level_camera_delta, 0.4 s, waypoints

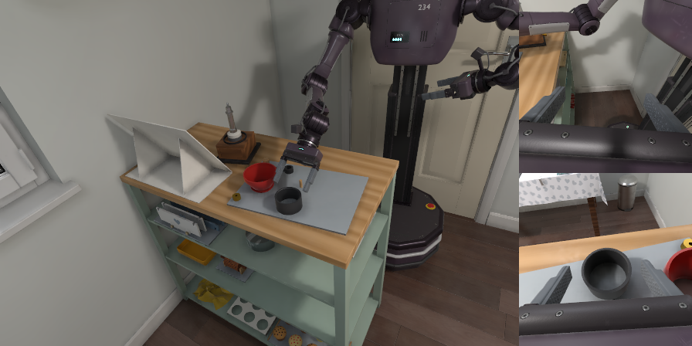R 5 610 781, -49 58 -65, -80 0 60, 97. L 515 486 1033, -66 35 66, 71 0 70, 110. Base. Camera 1574, -9 58 81, 99 15 0

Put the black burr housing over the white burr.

R488543484500500501500 L500500500 B500500500
